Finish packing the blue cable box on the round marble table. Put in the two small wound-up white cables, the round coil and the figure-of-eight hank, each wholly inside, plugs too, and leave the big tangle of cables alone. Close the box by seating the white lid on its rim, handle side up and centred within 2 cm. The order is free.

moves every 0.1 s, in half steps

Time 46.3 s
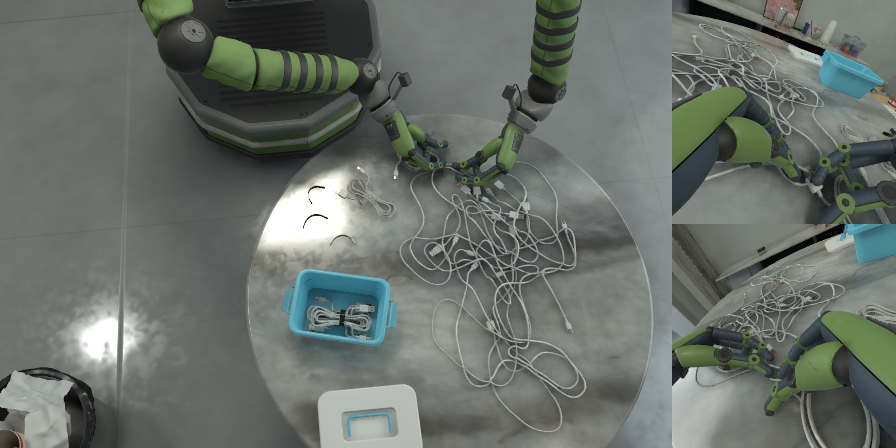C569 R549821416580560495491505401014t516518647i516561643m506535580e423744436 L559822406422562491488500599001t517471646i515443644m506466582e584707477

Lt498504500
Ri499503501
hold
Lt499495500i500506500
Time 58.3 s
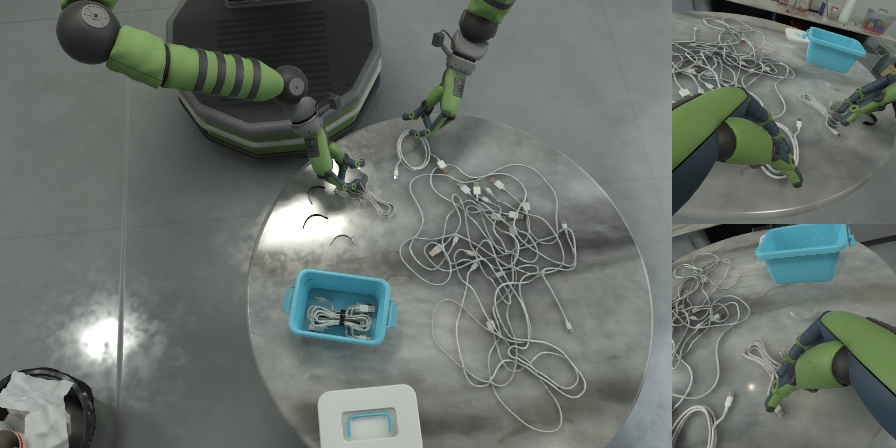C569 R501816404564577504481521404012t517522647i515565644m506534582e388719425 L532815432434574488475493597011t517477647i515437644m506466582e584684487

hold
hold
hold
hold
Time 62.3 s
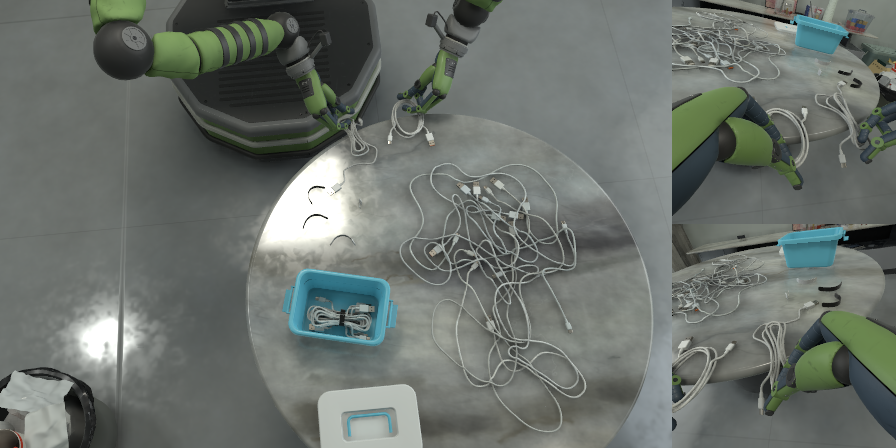C569 R497827443561579494490500400010t517518647i514554641m506533582e397735427 L531827453434574488482500598009t516480647i515444643m507467582e592698493

Ri499513504 Li500491502
R500498498i500508502
R500498500i501505501 L498500500i501497501
Li500497500
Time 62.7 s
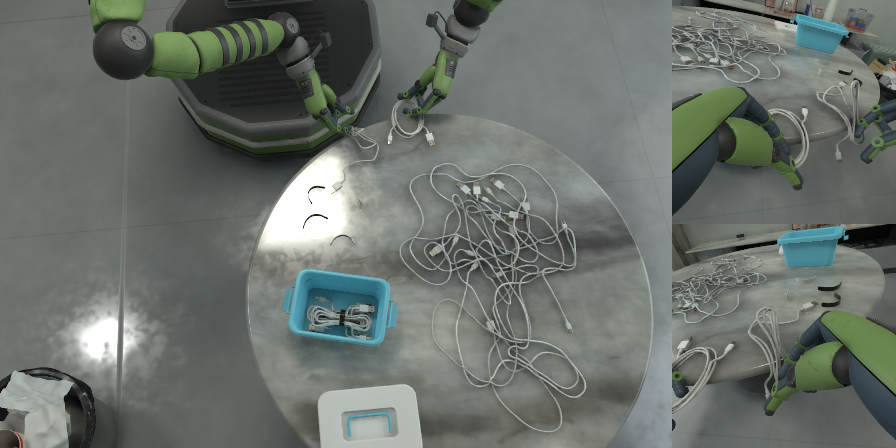C569 R497826443561579494490500400015t517518647i515563644m506533582e397735427 L531826453434574488482500598011t516480647i516439644m507467582e592697492

Ri501503500
Li500496500
hold
hold
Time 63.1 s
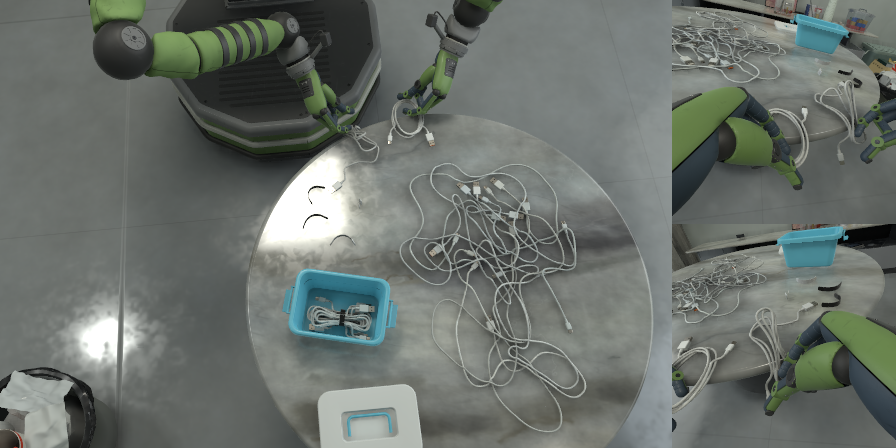C569 R497826443561579494490500401015t517518647i515564644m506533582e397735427 L531826453434574488482500598012t516480647i516439643m507467582e592697492

Li499496502
Ri500503500
Li499496502
Li499496501
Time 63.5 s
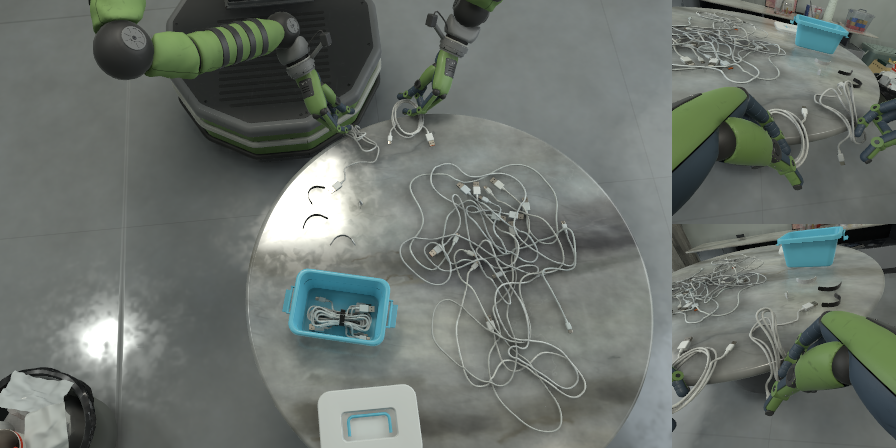C569 R497826443561579494490500401015t517518647i515564643m506533582e397735427 L531826453434574488482500598012t516480647i515438644m507467582e592697492

Ri500503501
Li499495501
hold
hold
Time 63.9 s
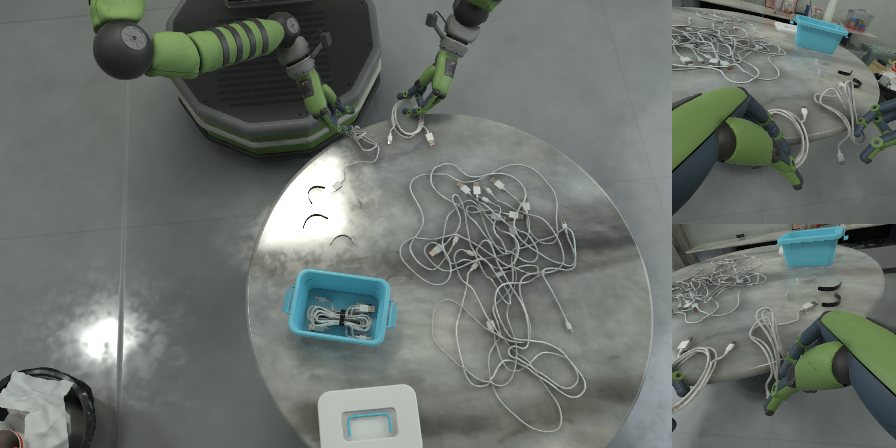C569 R497826443561579494490500401015t517518647i515564643m506533582e397735427 L531826453434574488482500598012t516480647i515438644m507467582e592697492

L500500500
Li499495500
hold
Ri500502501
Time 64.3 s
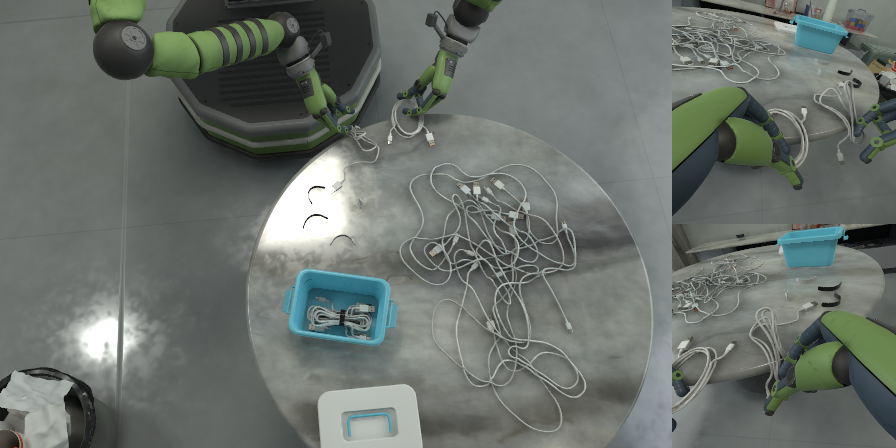C569 R497826443561579494490500401015t517518647i515565644m506533582e397735427 L531826453434574488482500598012t516480647i515438643m507467582e592697492

hold
Li499495501
hold
Li499494502
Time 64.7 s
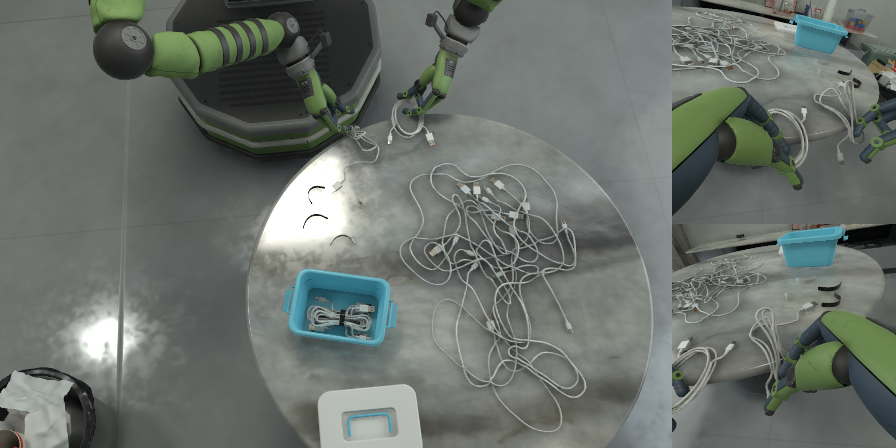C569 R497826443561579494490500401015t517518647i515564644m506533582e397735427 L531826453434574488482500598012t516480647i515438643m507467582e592697492

hold
hold
hold
hold
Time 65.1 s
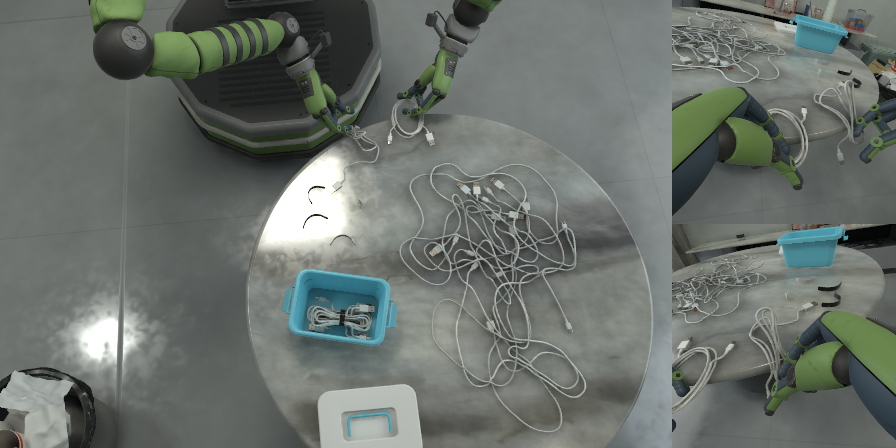C569 R497826443561579494490500401015t517518647i515564644m506533582e397735427 L531826453434574488482500598012t516480647i515438644m507467582e592697492

hold
hold
hold
hold
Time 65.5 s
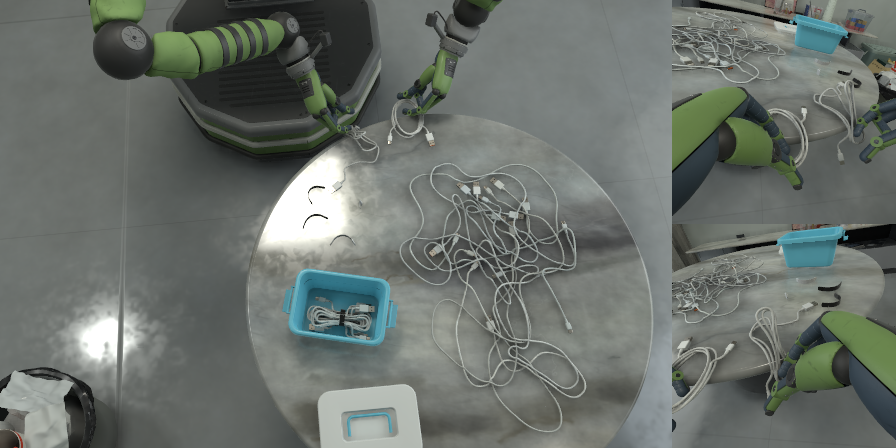C569 R497826443561579494490500401015t517518647i515564644m506533582e397735427 L531826453434574488482500598012t516480647i515438644m507467582e592697492

hold
hold
hold
Li500495501
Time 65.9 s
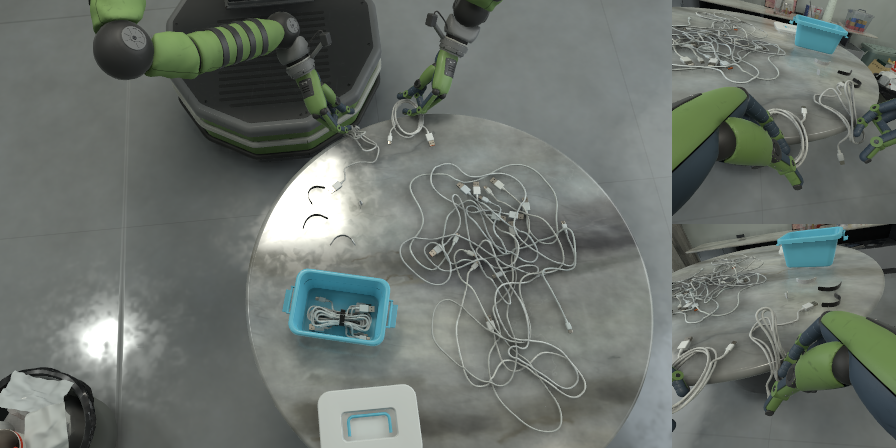C569 R497826443561579494490500401015t517518647i515564644m506533582e397735427 L531826453434574488482500598012t516480647i515438644m507467582e592697492

hold
hold
hold
hold
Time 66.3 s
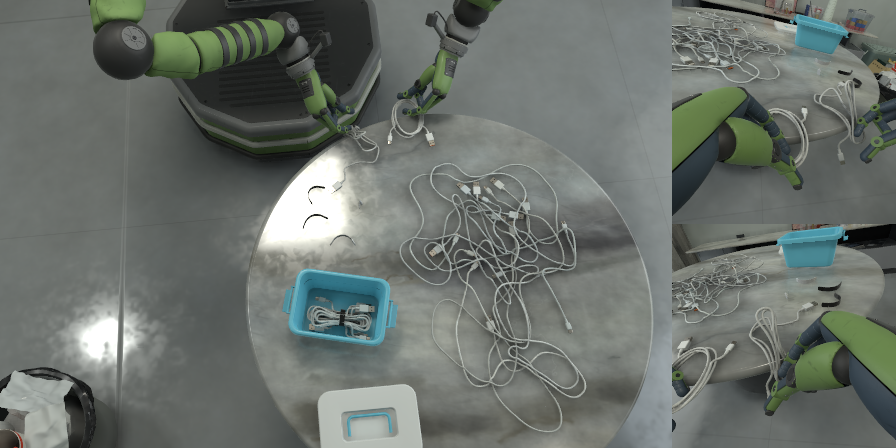C569 R497826443561579494490500401015t517518647i515564644m506533582e397735427 L531826453434574488482500598012t516480647i515438644m507467582e592697493

hold
hold
Ri499502500 Li499495500
hold
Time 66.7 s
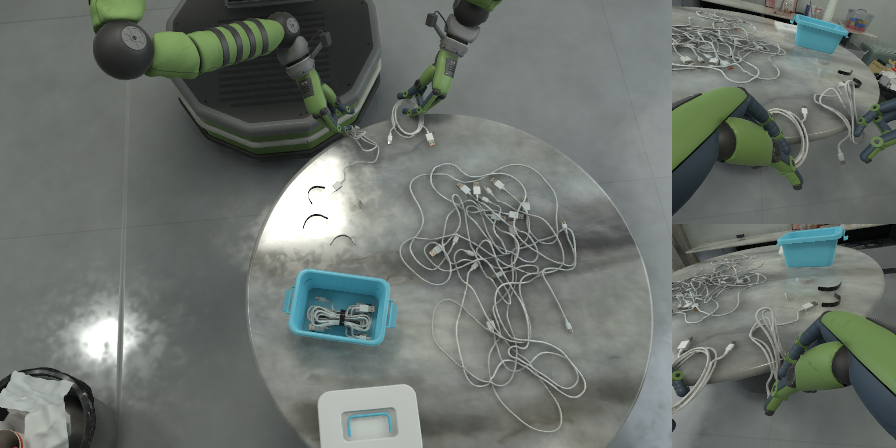C569 R497826443561579494490500400015t517518647i515564644m506533582e397735427 L531826453434574488482500598012t516480647i515438643m507467582e592697493

hold
hold
hold
Li499494502
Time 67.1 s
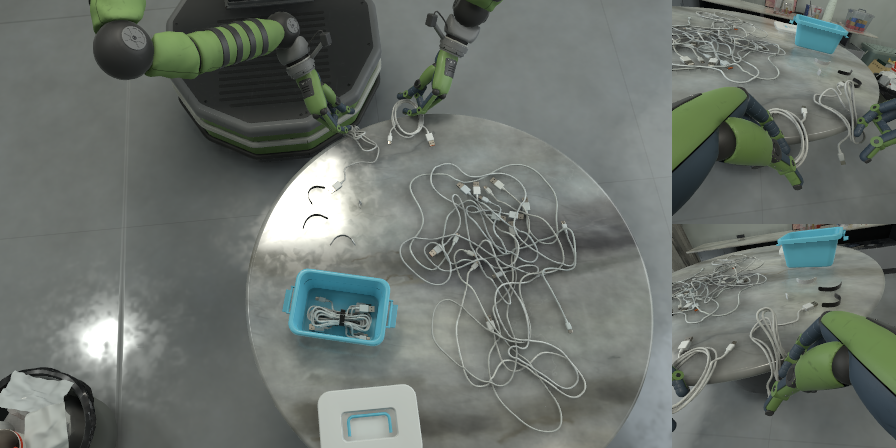C569 R497826443561579494490500400015t517518647i515564644m506533582e397735427 L531826453434574488482500598012t516480647i515438643m507467582e592697492

Ri500502501
hold
hold
hold
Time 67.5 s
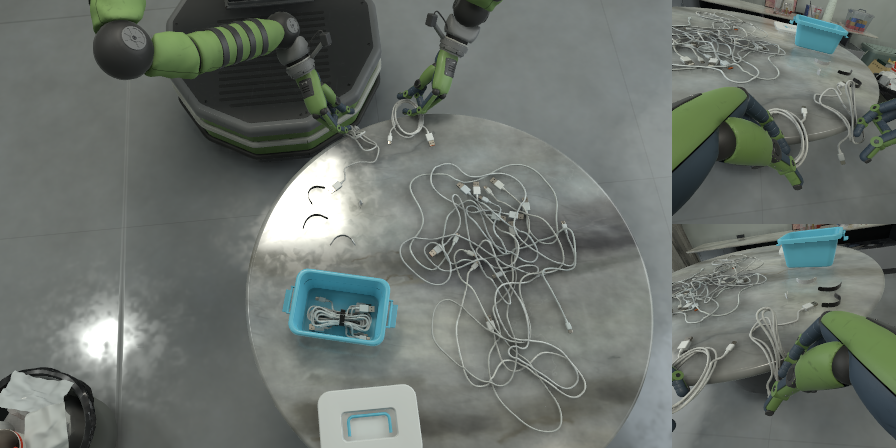C569 R497826443561579494490500400015t517518647i515565644m506533581e397735427 L531826453434574488482500598012t516480647i515438644m507467582e592697492

Ri500502500
hold
hold
hold
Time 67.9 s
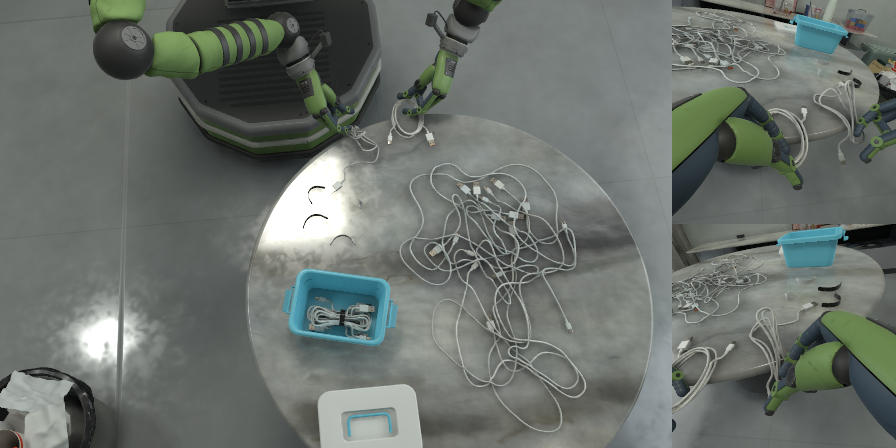C569 R497826443561579494490500400015t517518647i515564644m506533582e397735427 L531826453434574488482500598012t516480647i515438644m507467582e592697493

hold
hold
hold
hold
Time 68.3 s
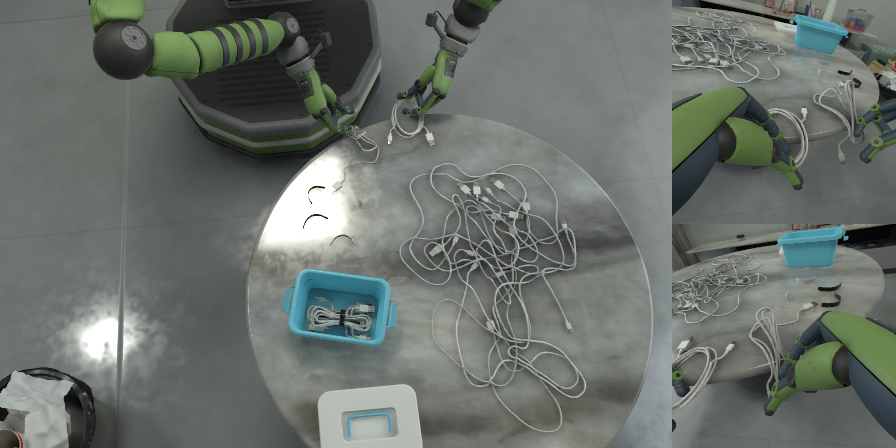C569 R497826443561579494490500400015t517518647i515564644m506533582e397735427 L531826453434574488482500598012t516480647i515438644m507467582e592697493

Li499495501
Ri500502501 Li498495501
hold
hold
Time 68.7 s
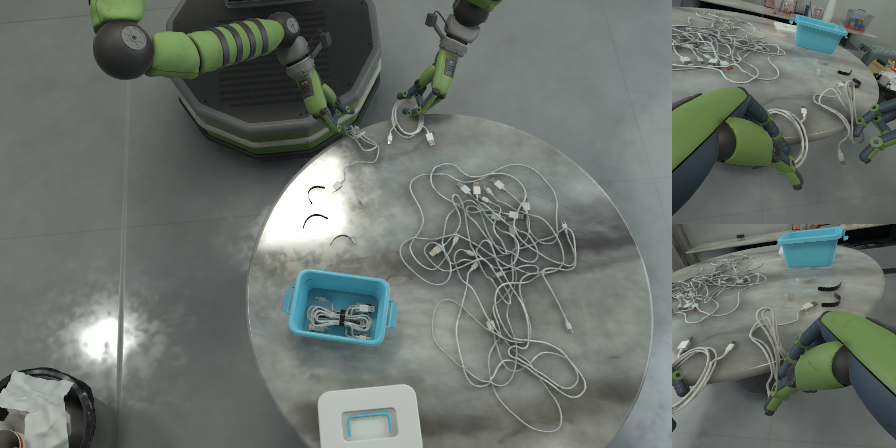C569 R497826443561579494490500400015t517518647i515565644m506533582e397735427 L531826453434574488482500598012t516480647i515438644m507467582e592697492

hold
Ri501501500
hold
hold
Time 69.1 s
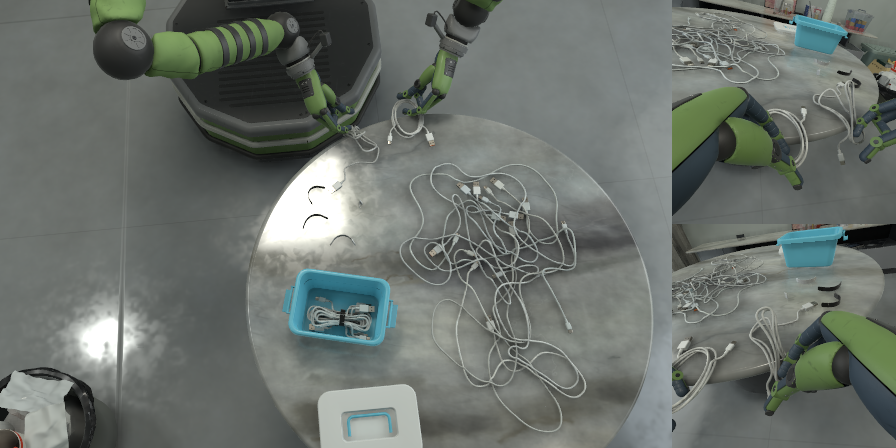C569 R497826443561579494490500401015t517518647i516564644m506533582e397735427 L531826453434574488482500598012t516480647i515438644m507467582e592697492

Li500494501
Ri500502500
hold
hold
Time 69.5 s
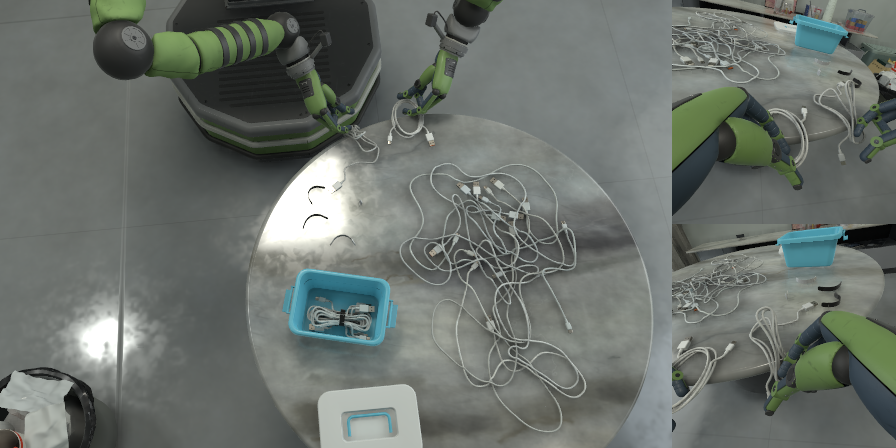C569 R497826443561579494490500401015t517518647i516564644m506533582e397735427 L531826453434574488482500598012t516480647i515438644m507467582e592697492

Ri499502500
hold
Li499494502
hold
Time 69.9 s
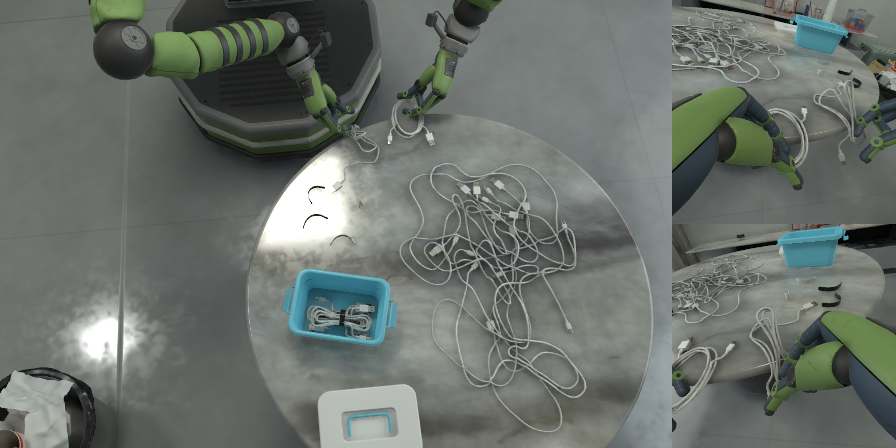C569 R497826443561579494490500400015t517518647i515564643m506533582e397735427 L531826453434574488482500598012t516480647i515438644m507467582e592697492

Ri500502501
hold
Li499495501
hold
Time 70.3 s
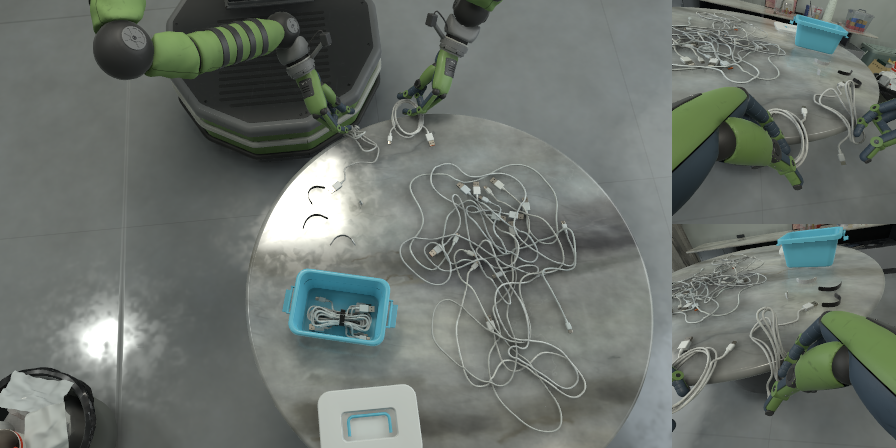C569 R497826443561579494490500400015t517518647i515564644m506533582e397735427 L531826453434574488482500598012t516480647i515437644m507467582e592697493

hold
Li499495500
hold
hold
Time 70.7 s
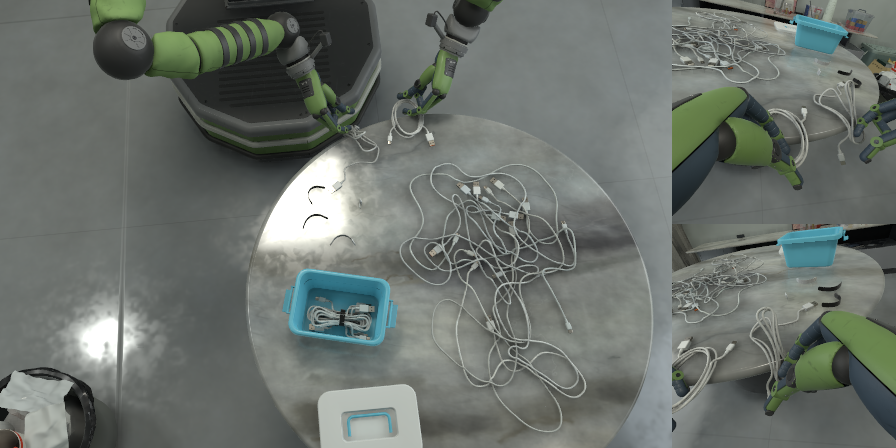C569 R497826443561579494490500400015t517518647i515564644m506533582e397735427 L531826453434574488482500598012t516480647i515438644m507467582e592697492

hold
hold
hold
hold
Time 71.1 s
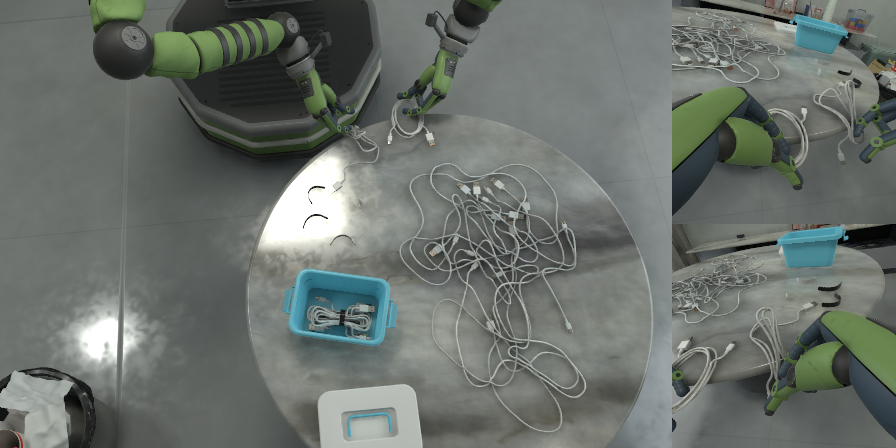C569 R497826443561579494490500400015t517518647i515564644m506533582e397735427 L531826453434574488482500598012t516480647i515438643m507467582e592697492

hold
hold
hold
hold
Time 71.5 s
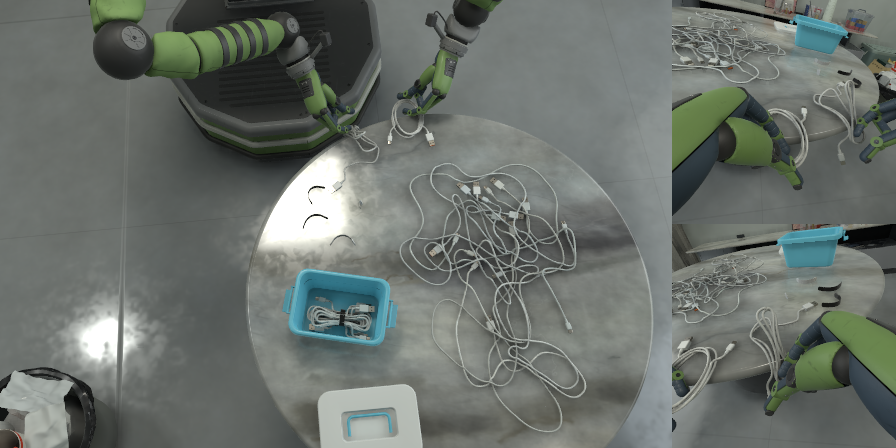C569 R497826443561579494490500400015t517518647i515564644m506533582e397735427 L531826453434574488482500598012t516480647i515438643m507467582e592697492

Li499494502
hold
hold
hold
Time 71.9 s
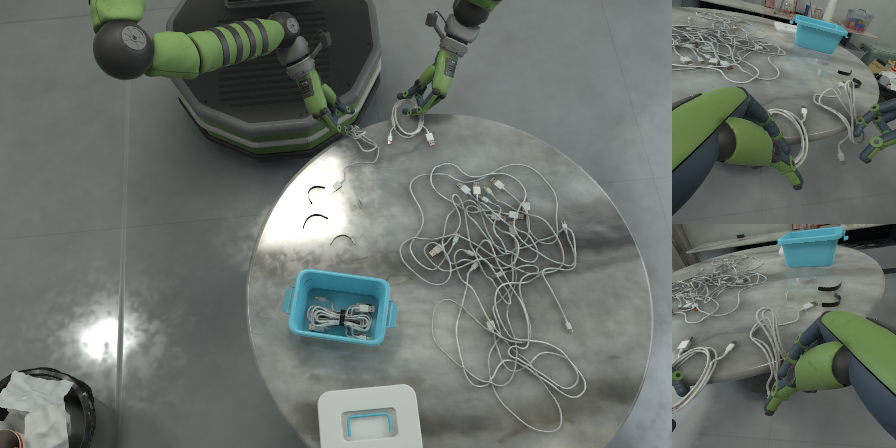C569 R497826443561579494490500400015t517518647i515564644m506533582e397735427 L531826453434574488482500598012t516480647i515437644m507467582e592697493

hold
hold
hold
Li499495501
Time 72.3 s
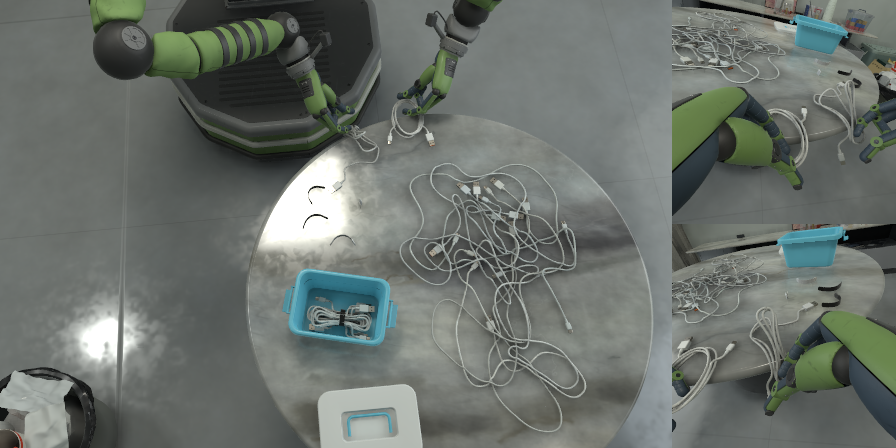C569 R497826443561579494490500400015t517518647i515564644m506533582e397735427 L531826453434574488482500598012t516480647i515437644m507467582e592697493

hold
hold
Li500495500
hold
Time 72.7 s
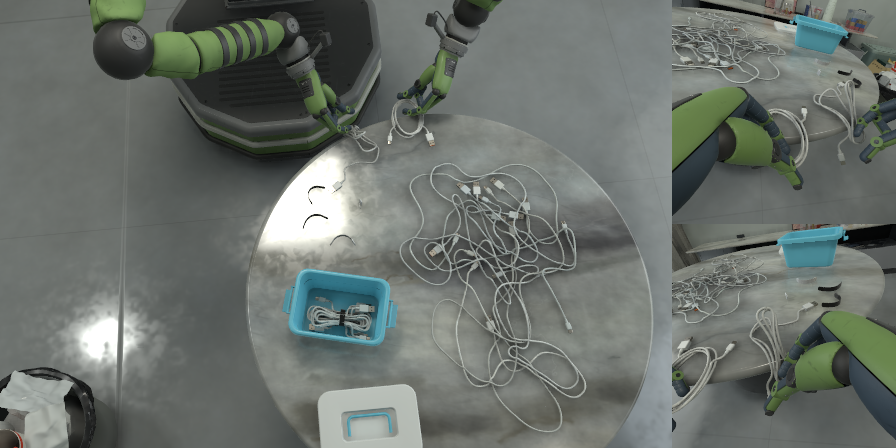C569 R497826443561579494490500400015t517518647i515564644m506533582e397735427 L531826453434574488482500598012t516480647i515438644m507467582e592697493

hold
Li499494501
hold
hold
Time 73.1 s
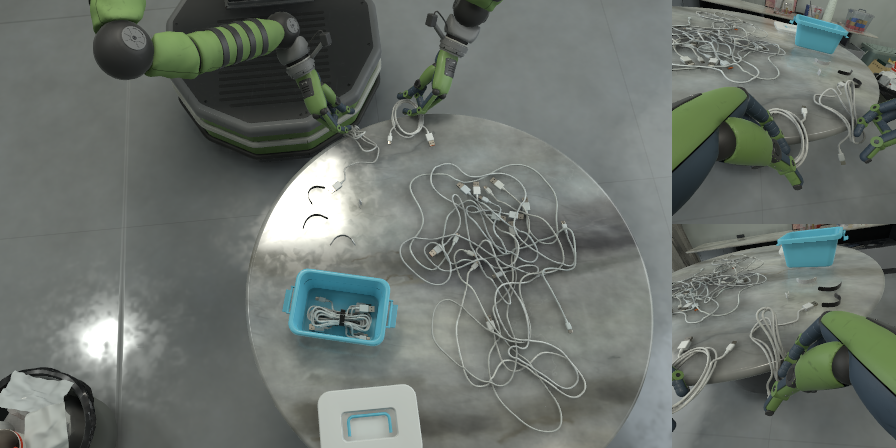C569 R497826443561579494490500400015t517518647i515564644m506533582e397735427 L531826453434574488482500598012t516480647i515438643m507467582e592697492

hold
hold
hold
Li499494502
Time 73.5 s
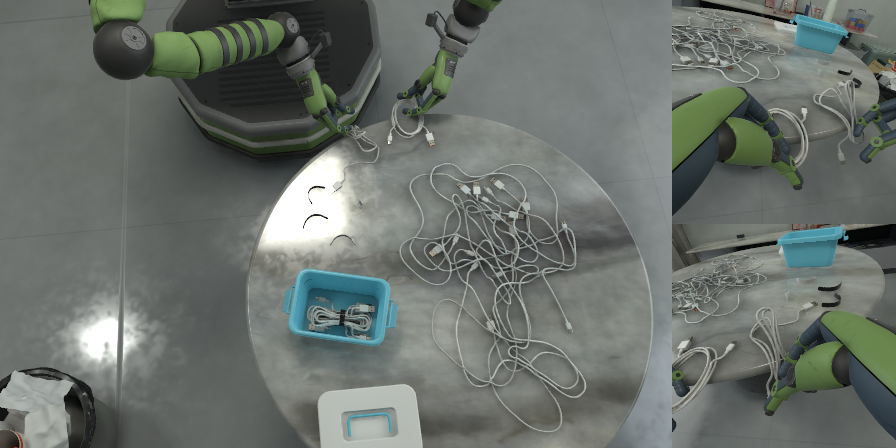C569 R497826443561579494490500400015t517518647i515564644m506533582e397735427 L531826453434574488482500598012t516480647i515438643m507467582e592697492

hold
hold
L498500498502500494500
L496500500502500488500
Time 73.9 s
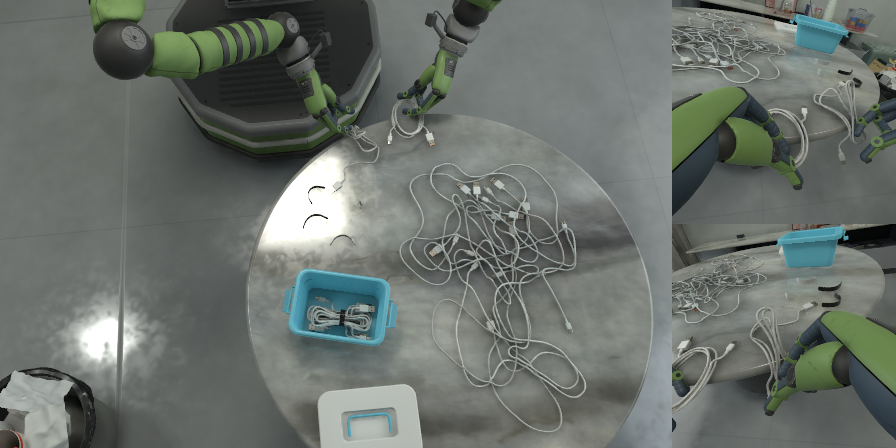C569 R497826443561579494490500400015t517518647i515564644m506533582e397735427 L531826453435575488482500598012t516480647i515438644m507467582e592697492

L494500500504500480500
L492500502506500474500
L490502502508500468500
L488502502507500464500i499495501
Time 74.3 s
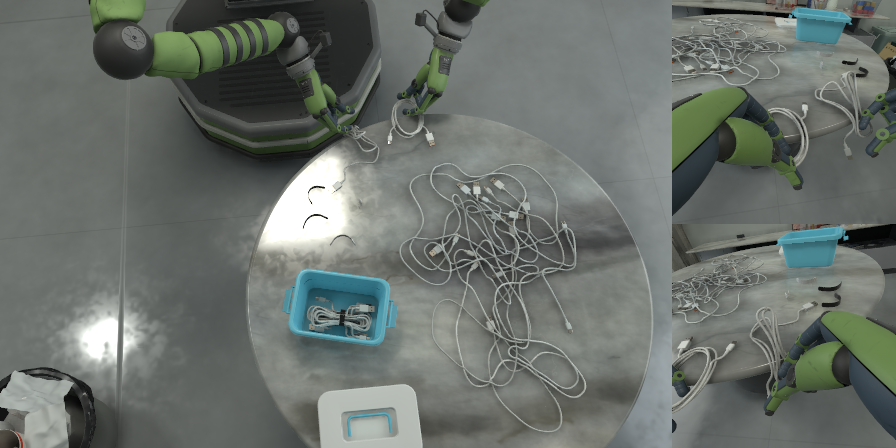C569 R497826443561579494490500400015t517518647i515564644m506533582e397735427 L531827453446584489481501598013t516480647i515437644m507467582e589694489

L488504502508500466500
Ri499502500 L490504504508500470500
L492504504508502476500
L494504504506502482500t499501499m500499500
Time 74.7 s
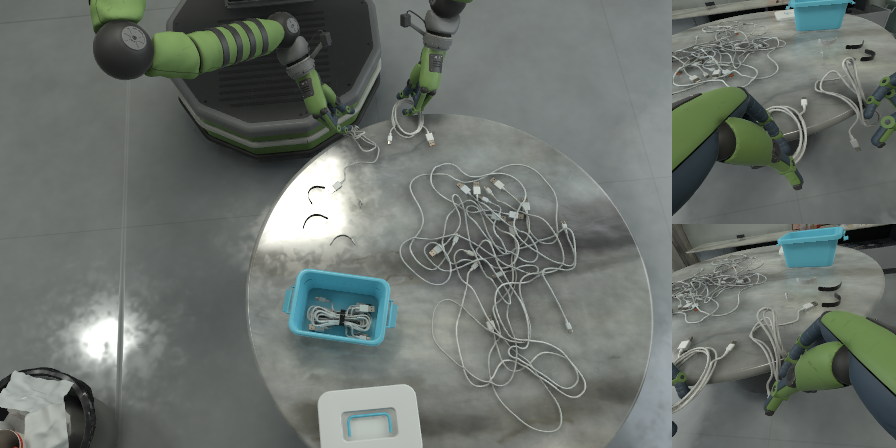C569 R497826443561579494490500400015t517518647i515564644m506533582e397735427 L530827454460591491481501598013t516480647i515436644m507467582e583690481

Li499497500
hold
Ri500502501 Li500499500
hold
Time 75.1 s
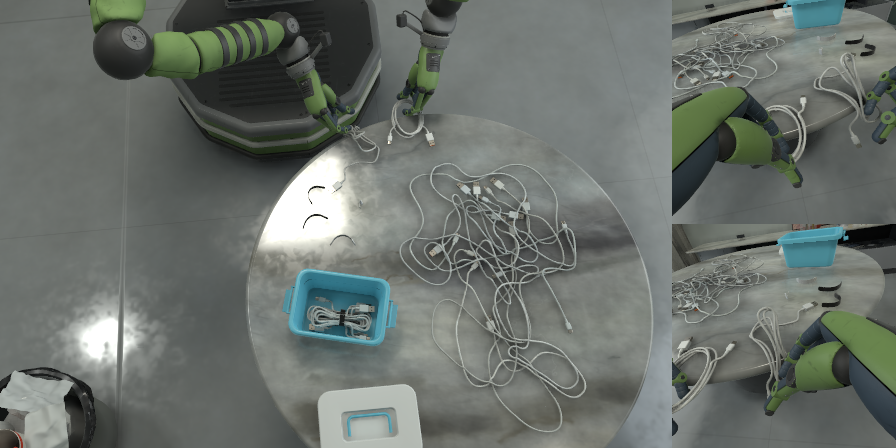C569 R497826443561579494490500400015t517518647i515565644m506533582e397735427 L530827454463593492482501598012t517477647i515435644m506467582e582689479

Li500500501m500500501
hold
Lt499504498i500501500
Ri500502500
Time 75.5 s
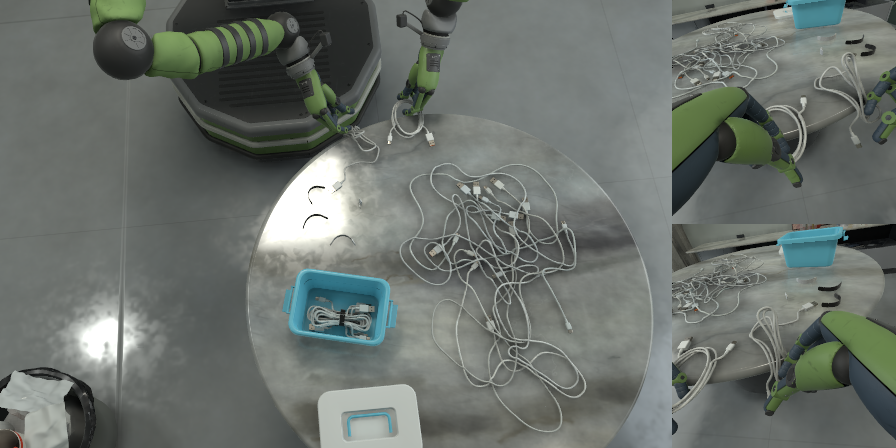C569 R497826443561579494490500400016t517518647i515565644m506533581e397735427 L530827454463593492482501598010t517476647i515436644m506467582e582689479

Ri501501500 Lt499504499
Lt498496499i500506500m500499500
Lt498495499m500500499
Li500506500m500500499
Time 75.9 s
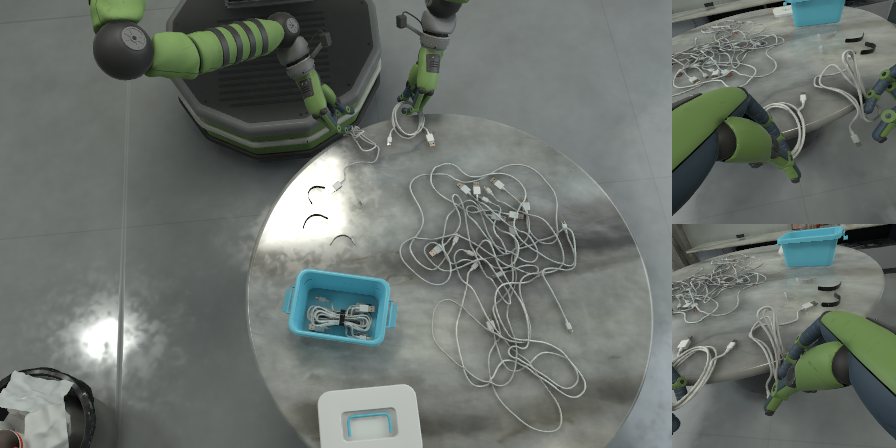C569 R497827443561579494490500401015t517518647i515564644m506533582e397735427 L530828454463593493482500598003t516471646i515441644m506466582e581689479

R500498500 Lt499495499i500507499
Lt499495499i500507499
Lt499495500i500506500
Ri500502500 Lt498495499i500505500
